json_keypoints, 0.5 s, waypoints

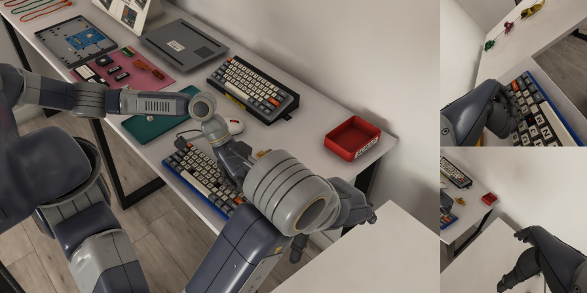R 332 -489 366, 0 0 -100, 100 0 0, 96, tips 15 -12 123, 21 106 124, 4 106 125, -13 107 122, -28 104 102. L 481 -127 23, 1 -1 -100, -1 100 -1, 0, tips 17 -39 105, 20 -50 106, 7 -44 68, -10 -41 61, -21 -40 55. Base. Camera -2 -676 920, 44 55 -71, 74 -67 -5
{"right": {"points": [332.5, -489.3, 486.1, 274.4, -489.1, 366.2, 390.4, -489.1, 366.1], "thumb": [14.9, -12.0, 123.1], "index": [21.1, 105.6, 124.2], "middle": [3.9, 106.3, 125.3], "ring": [-12.6, 106.7, 121.6], "little": [-28.1, 104.4, 102.2]}, "left": {"points": [480.3, -125.8, 143.4, 480.9, -117.0, 23.4, 481.0, -137.0, 23.5], "thumb": [17.2, -38.9, 104.8], "index": [19.6, -50.0, 105.7], "middle": [6.6, -43.9, 68.4], "ring": [-9.5, -41.0, 60.7], "little": [-21.3, -40.1, 55.0]}, "base": [0.0, 0.0, 0.000]}

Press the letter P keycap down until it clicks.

{"right": {"points": [334.8, -489.9, 485.7, 276.4, -489.7, 365.9, 392.4, -489.6, 365.6]}, "left": {"points": [484.6, -117.6, 169.2, 484.2, -107.2, 49.3, 485.1, -127.2, 49.2], "thumb": [17.5, -35.2, 105.9], "index": [18.8, -56.1, 107.3], "middle": [6.6, -43.4, 70.3], "ring": [-9.5, -40.6, 62.6], "little": [-21.4, -40.0, 56.2]}}
